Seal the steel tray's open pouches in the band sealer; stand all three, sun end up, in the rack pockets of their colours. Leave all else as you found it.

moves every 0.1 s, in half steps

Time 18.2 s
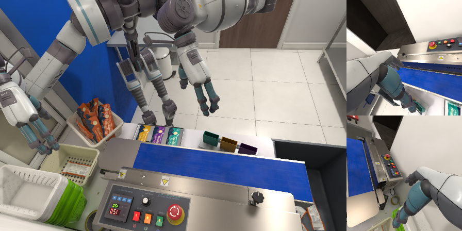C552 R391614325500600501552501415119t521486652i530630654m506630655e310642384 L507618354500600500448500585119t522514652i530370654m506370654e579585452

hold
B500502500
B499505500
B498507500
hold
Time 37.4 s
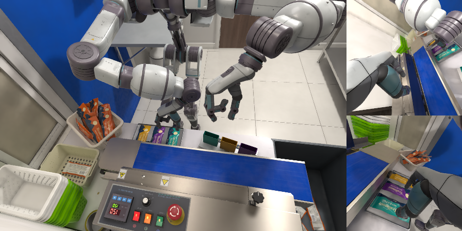C552 R472701382495598480402499519048t522511653i521605654m509555593e402605400 L528627339503591458600500507019t521470653i523415655m509445593e637596431

R499528487
R499550477e500546506
R497566467e498570512
R494574466e497578514
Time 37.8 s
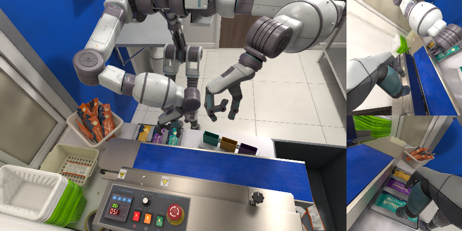C552 R472712377495598480402499519048t522511653i521605654m509555593e403613401 L528627339503591458600500507019t521470653i523415655m509445593e637596431

R496570469499500498500e501568513
R498556479e499558513
R500542489e501544513
R499534498
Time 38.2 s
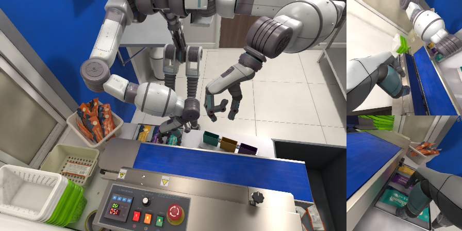C552 R472723373495598480402499519048t522511653i521605654m509555593e403626404 L528627339503591458600500507019t521470653i523415655m509445593e637596431

R500530500
R500524500
R500516500500500500500
hold
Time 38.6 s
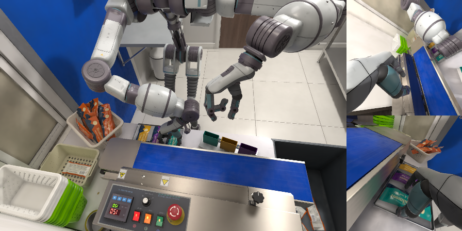C552 R472726373496598480402500519047t522512653i522604654m509555593e403628404 L528626339503591458600500507019t521470653i523415655m509445593e637595431

hold
R499516498
Rt499499500
Rt499500500i499498497
R500514500t500504494i500494492
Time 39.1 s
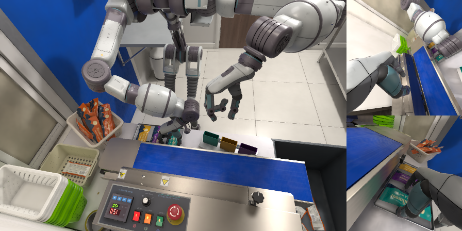C552 R472726373497598480402501519047t522512653i522604654m509555593e403628404 L528627339503591458600500507019t521470653i523415655m509445593e637596431

R498512501t500505492i500494492
R498510501i501496492
R498506501t500504494i502497492
R501504502t501506491i501496492
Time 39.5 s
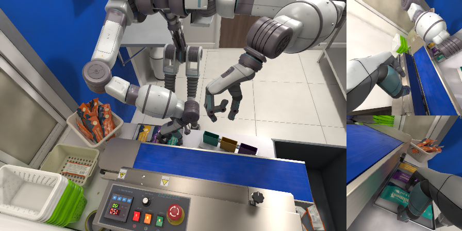C552 R472728373496598480402500519038t522517645i523596643m509555593e404629404 L528627339503591458600500507019t521470653i523415655m509445593e637596431

R501506502t501504494i502496492
Rt500500501i501498498
R500506500t499502502i500497501m500500499
Rt500504501i500496502m500499496
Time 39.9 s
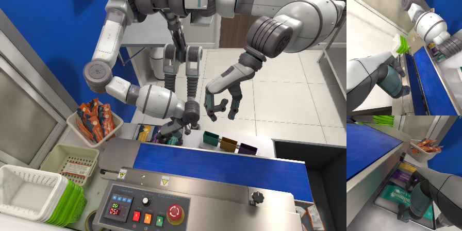C552 R472728373496598480402500519035t523519641i524595638m509555593e404629405 L528627339503591458600500507019t521470653i523415655m509445593e637596431

R501504502t500505499
R501502502m500500496
Rm500500497
hold
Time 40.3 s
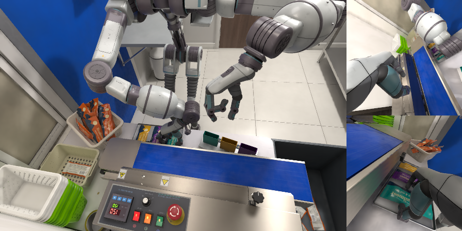C552 R472728373495598480402499519034t523520641i524595639m509554588e404629405 L528627339503591458600500507019t521470653i523415655m509445593e637596431

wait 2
R500500500
hold
R500498500
hold
R500496500
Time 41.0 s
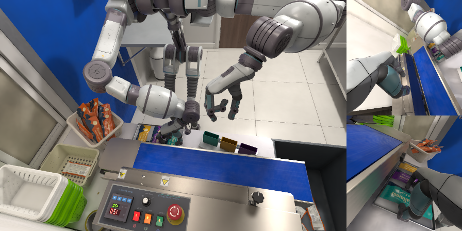C552 R472728373496598480402499519033t523521640i524594639m509554587e404629404 L528627339503591458600500507019t521470653i523415655m509445593e637596431

hold
R500496500
R500492500t500504499i501496498m500501499
R500488500i501495498m500501498
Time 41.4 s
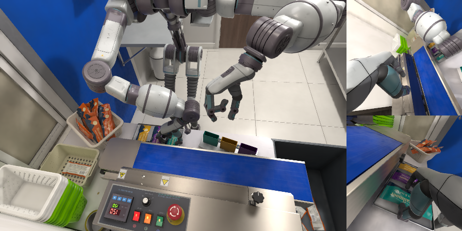C552 R472726373496598480402499519033t523521640i524594639m509554586e404628404 L528627339503591458600500507019t521470653i523415655m509445593e637596431

R502480504t500505499m500501497
R502472510t500507498i500494498m500500497
R504466520i500493498e497470493
R507464532t501508498i501493498m500500498e500464489
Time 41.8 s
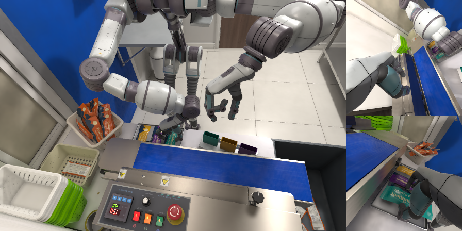C552 R472720376496598480402500519033t523521640i524594638m509555583e403625403 L528627339503591458600500507019t521470653i523415655m509445593e637596431

R507452538502506499500e500458489
R507440536504514498500t500510498i501491497m500501497e494458492
R499422522505526496500e495430487
R488414514505538496500e496398484
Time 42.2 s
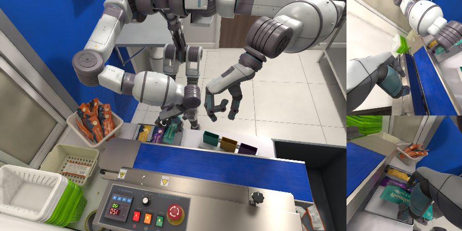C552 R473707383495598481405501532034t523520640i524593638m509556580e402614401 L528627339503591458600500507019t521470653i523415655m509445593e637596431

R475408502503552497500e491382489
R465412495504564498500e472412501 L499500498
R457420490504570498500t501510497m500500499e451456512 L486502488
R451428486504574498500e440480517 L468504475
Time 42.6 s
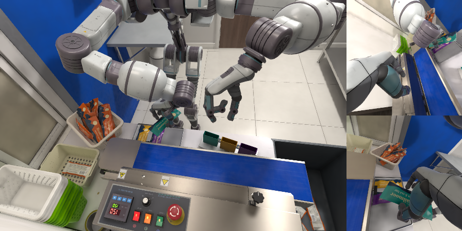C552 R465689383489598486429502571034t523520640i524593638m509556580e397596401 L526627338503591458600500507019t521470653i523415655m509445593e637597430

R449448478502576499500 L439508452
R451466471502576499500 L415512432
R452478464502576499500 L402514418
R453486461502576499500 L395514412e400550388
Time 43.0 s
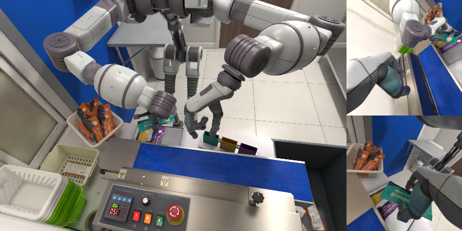C552 R455682377483598494478502597034t524520640i524593638m509556579e384595405 L509629323503591459600500507019t521470653i523415655m509445593e623608410

R454490463502576499500 L392512413e395538395
R452488464500576500500 L390510414e392532404
R452490464499576498500 L390512414e387528413
R451490462499576498500 L392512413498498501500e387520422
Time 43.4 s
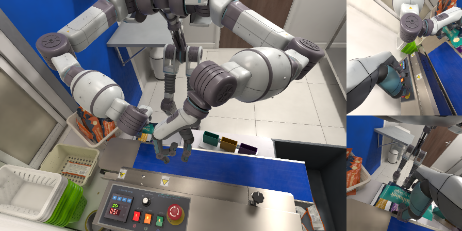C552 R445679369482598504533502594034t524520640i524593638m509556579e373597410 L486632304503591459600500507019t521470653i523415655m509445593e600616389

R450494458499576498500 L394512413
R449502456499574498500 L396516414
R449502452499574498500e441522540 L406520422
R449506452499576498500e444524541 L422528438
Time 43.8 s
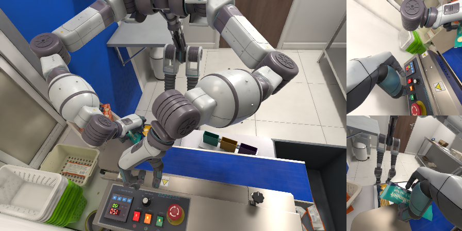C552 R435679360487598514578501563034t524520640i524593638m509556579e361600418 L465636287503591459600500508019t521470653i523415655m509445593e576618375

R448508450497576499500 L450540458
R448506450497574499500 L475542478
R452508453497572499500 L495540493
R458510457498568501500 L502528499
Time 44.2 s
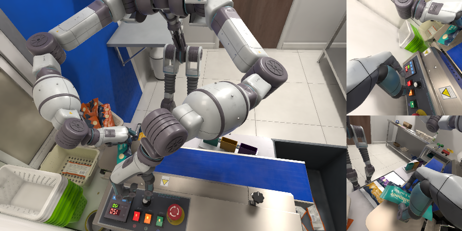C552 R425681350496598518599502513034t524520640i524593638m509556579e351603426 L460644283503591458600500508019t521470653i523415655m509445593e568621373

R468510461498558501500 L502512499
R479514470497548499500
R490514481496532500500
R495510489496518500500
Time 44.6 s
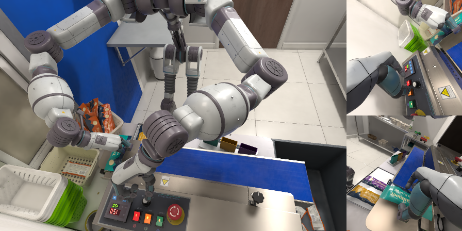C552 R421684344501598518598502483034t524520640i524593638m509556579e345603431 L460645283503591458600500508019t521470653i523415655m509445593e568622373

hold
R502502499498502501500
hold
hold
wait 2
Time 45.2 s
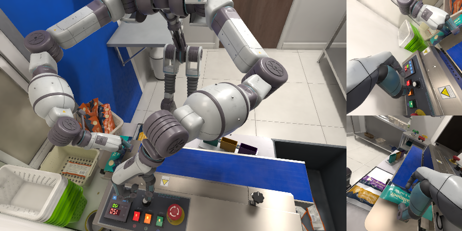C552 R421684344501598517598502481034t524520640i524593638m509556579e344603432 L460645283503591458600500508019t521470653i523415655m509445593e568622373

hold
L503498501
hold
hold
hold
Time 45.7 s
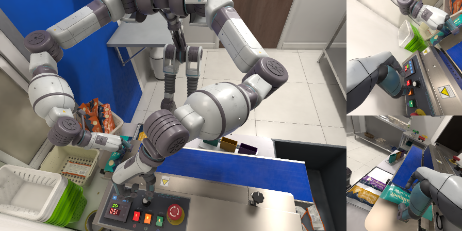C552 R421684344501598517598502481034t524520640i524593638m509556579e344603432 L460645283503591458600500508019t521470653i523415655m509445593e569622373

R504502498 L502510499
R507506495 L504520500
R514514492499500503500 L509534501499500498500
R517518489 L509542501
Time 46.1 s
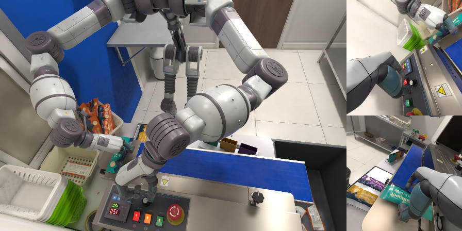C552 R423686343500599517598503481034t524520640i524593638m509556579e346604431 L461650283504591458600500508019t521470653i523415655m509445593e570624374

R521520487497498503500 L507542501
R521520487497498503500 L504534500
R521518489 L503522501
R517518489499500503500 L500516500
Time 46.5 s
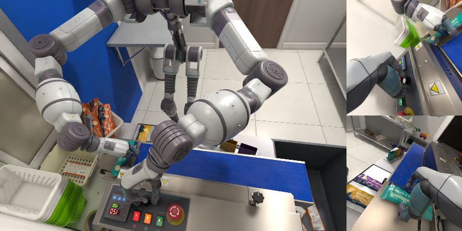C552 R427690340499599516598504482034t524520640i524593638m509556579e350606427 L463656283504591458600499508019t521470653i523415655m509445593e571627376

R513518490t499510498m500500499 L500506500
R510516493498500501500
R505516496498500501500
R501514497
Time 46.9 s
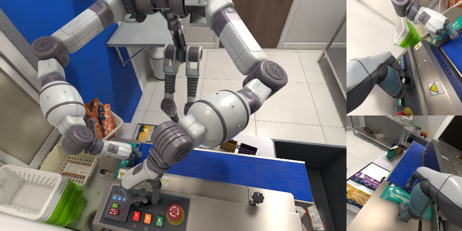C552 R429694338497599515598505482034t523520640i524593638m509556578e352607425 L462657283504591458600500508019t521470653i523415655m509445593e571627376

R501510497
R501508497
hold
R500508500
hold
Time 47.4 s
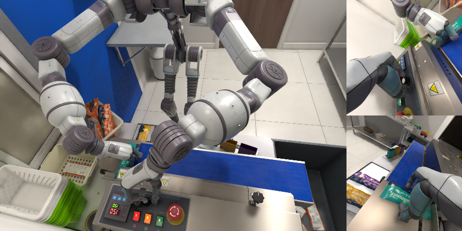C552 R429694338497599515598506482034t523520639i524593638m509556578e352608425 L462657283504590458600500508019t521470653i523415655m509445593e571627376

hold
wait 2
R500506500 L492500492t500496500i500503500
R500504500 L487502486501500502500t500494500i500504500
L488502488t500494500i500504500
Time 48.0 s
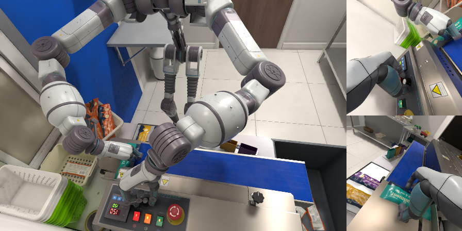C552 R429694338497599515598506482034t523520639i524593638m509556578e352608425 L461657282503591458600500508015t521467653i523417655m509445593e569627375

R498504501 Lt499500500i501504500
L499500498t500500499i500504500
Li500504500
Li500504500
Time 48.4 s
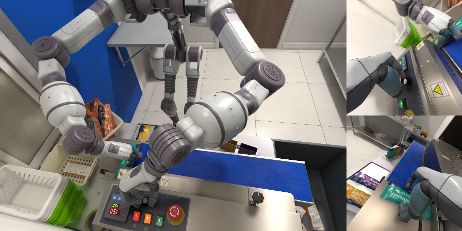C552 R429694338497599515598506482034t523520639i524593638m509556578e352608425 L461657281503591458600500508013t521467653i523422655m509445593e569627375

Li500504500
Lt500500501i500504500
L500500500500504500500i500505500
L502500499500518500500i500505500
